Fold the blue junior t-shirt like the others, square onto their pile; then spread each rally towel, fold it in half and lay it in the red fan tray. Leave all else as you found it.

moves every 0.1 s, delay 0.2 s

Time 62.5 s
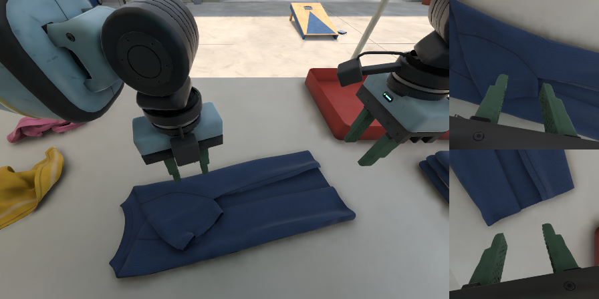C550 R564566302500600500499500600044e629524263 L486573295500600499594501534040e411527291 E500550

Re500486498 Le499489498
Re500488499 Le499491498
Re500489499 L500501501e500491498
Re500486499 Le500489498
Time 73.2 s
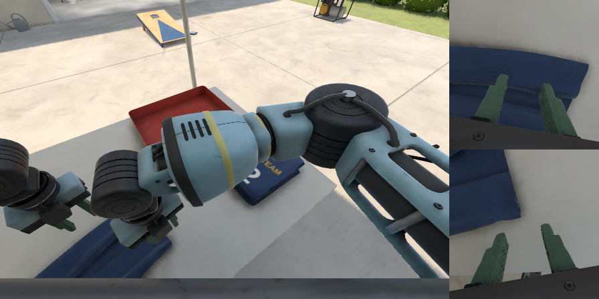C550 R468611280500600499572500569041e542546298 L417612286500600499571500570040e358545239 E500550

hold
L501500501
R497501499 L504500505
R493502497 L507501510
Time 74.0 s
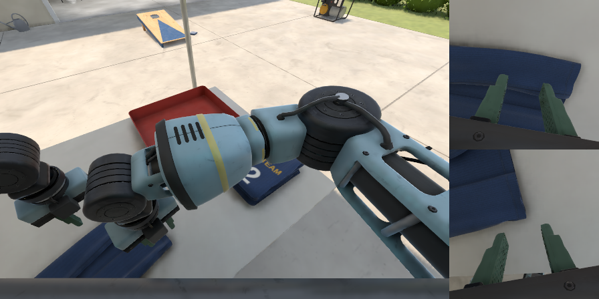C550 R465612279500600499572500570041e540547297 L420613290500600499571500571040e360546245 E500550

R491515496500499500500e491516495 L514514515501498500500
R493516496500499500500e495523495 L512516512
R495518497500499501500e497527495 L510518509
R497520499e499527495 L509520506
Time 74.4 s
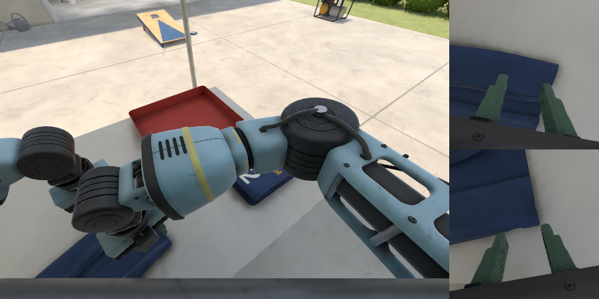C550 R461616277501600499570500571041e535551295 L427617298500600499570500572040e365548256 E500550

R498518499e499519496 L506518504
R499513499e499510497 L503513503
R500507500 L501507501
hold
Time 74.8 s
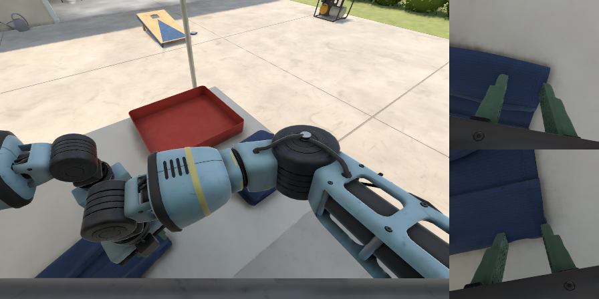C550 R459624276500600499570501572041e534562293 L431625301500600499569500572040e368551262 E500550

hold
hold
R500502500 L500502500
R500506500 L500506500
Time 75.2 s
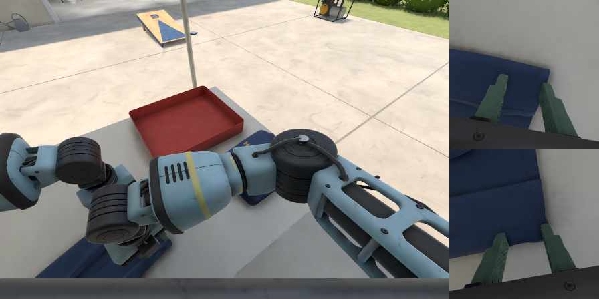C550 R459627276500600499569500572041e534563293 L431628302500600500569500573040e368552263 E500550

R500509500 L500509500
R500510500 L500510500
R499510500500500500497 L500510500
R499510500 L500510500
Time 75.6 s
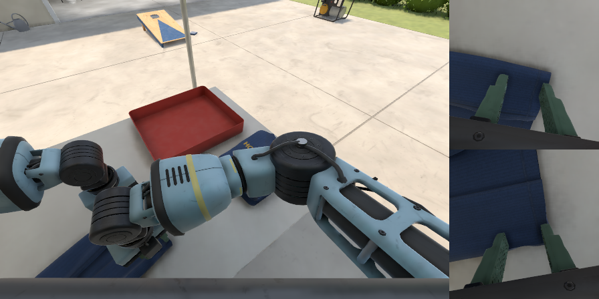C550 R459629276500600499569501572041e534564292 L431630302500600500569500573040e369553263 E500550

R500509500 L500509500
R500506500 L500506500
R500504500
hold
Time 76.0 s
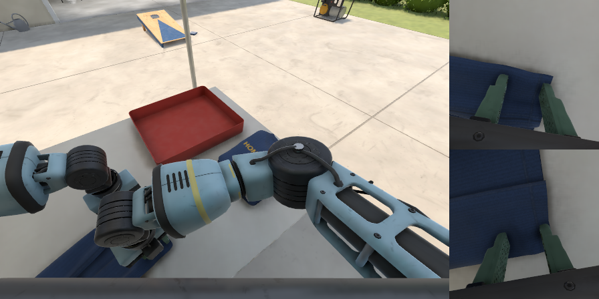C550 R459633276500600499569500572038e533566292 L431634302500600500569500572040e369555263 E500550

R500503500500500500503 L499503500
hold
hold
R501502500499500500497 L499502500
hold
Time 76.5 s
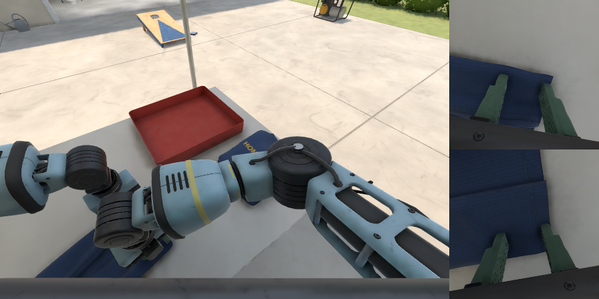C550 R459633276500600500569500572041e533566292 L431633302500600500569500572040e369555263 E500550

hold
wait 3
R500502501500500500497 L500502500500499500496
R500503501
L500503500
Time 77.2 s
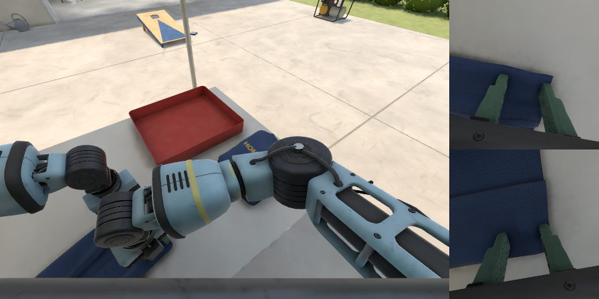C550 R459633276500600499569500572038e533566292 L431633302500600500569500572040e369554263 E500550

hold
R500502500500500500497 L499502500500500500497
R501502501
L500503500
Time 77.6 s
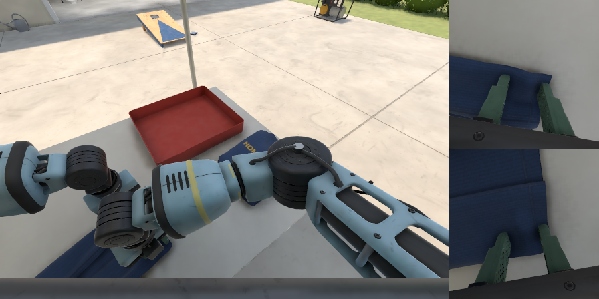C550 R459633276500600500569500572035e533566292 L431633302500600500568500573036e369555263 E500550

R500503501
R500503501499500500497 L500502501499500500496
hold
hold
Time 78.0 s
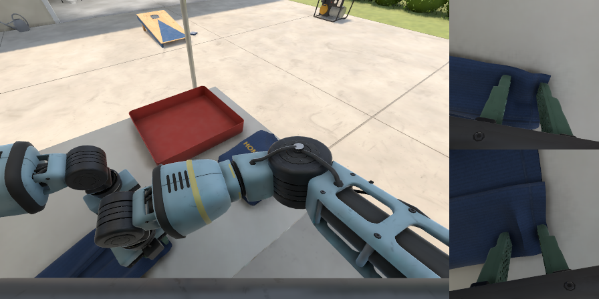C550 R459633276500600500569500572033e533566292 L431633302500600501568499573033e369555263 E500550

hold
R501502501500501500496 L500503500500500500496
L500503501
R501503501500500500500
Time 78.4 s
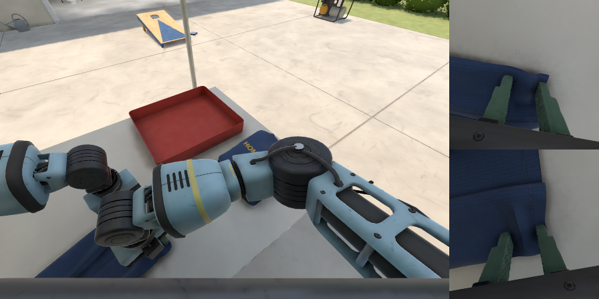C550 R459633276500600499569500572026e534566292 L431633302500600500568500573026e369555264 E500550

hold
R501503501500500500496 L500502500500500500497
hold
hold
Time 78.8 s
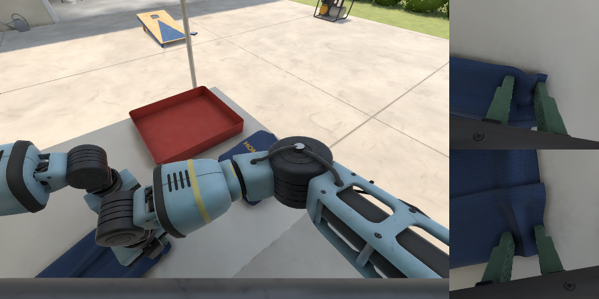C550 R459633276500600500569500572023e534566292 L432633302500600500568500573024e369555264 E500550

L500503500
R501503501500500500496 L500503501500500500496
hold
R501502501
L500502500
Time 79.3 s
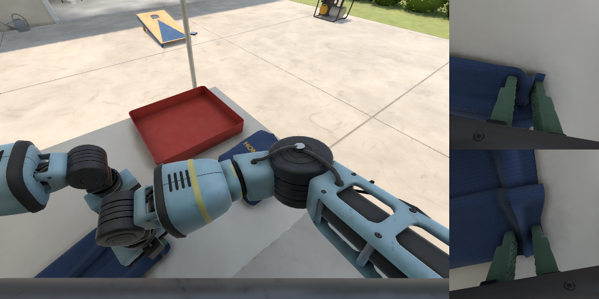C550 R459633276500600500569500572020e534566292 L432633302500600500568500573020e369555264 E500550

R501503501500500499496 L500502500500500500496
L500503501
R501503501
hold
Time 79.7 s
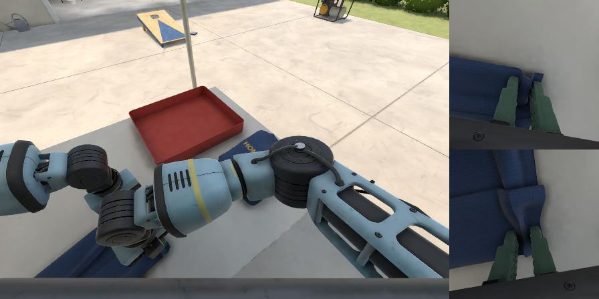C550 R459633276500600500569500572017e534566292 L432633302501600500568499573016e369555264 E500550

R501503501500501500496 L500502500500500500497
L500502501500500500497
R501503502
L500503500
R501503501500500500495 L500503500499500501496
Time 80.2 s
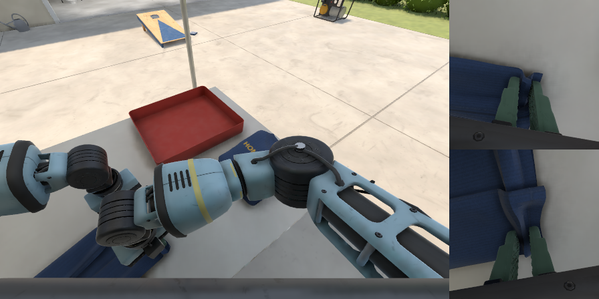C550 R459633276500600500569500572014e534566292 L432633303501600500568499573014e369555264 E500550

R501503501
L500502501500500500500
hold
R501503501500500499497 L500503500500500500497
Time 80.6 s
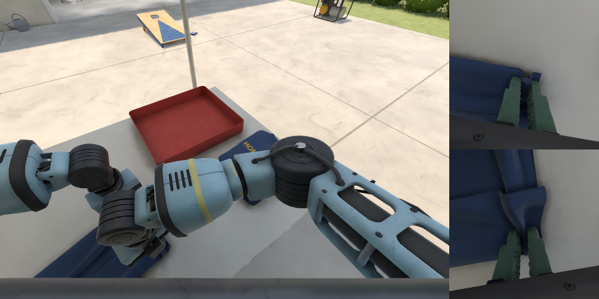C550 R459633277500600500569500572011e534566292 L432633303500600500568500573011e370555264 E500550

hold
R502503502
hold
R501502502500500500497 L500502501500501500497
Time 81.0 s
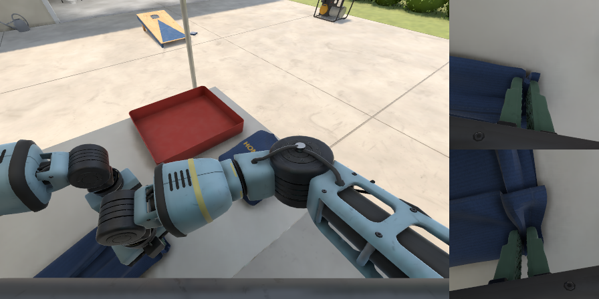C550 R459633277500600500569500572008e534566292 L432633303500600500568500573008e370555264 E500550

R501503501 L501502501
L501503501
R502503502
hold
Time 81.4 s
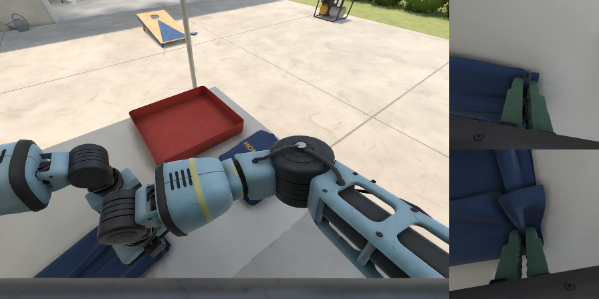C550 R460633277500600499569500572007e535566292 L432633303500600500569500573006e370555264 E500550

hold
L500502501
R501502501
R501503501
hold
L500503500
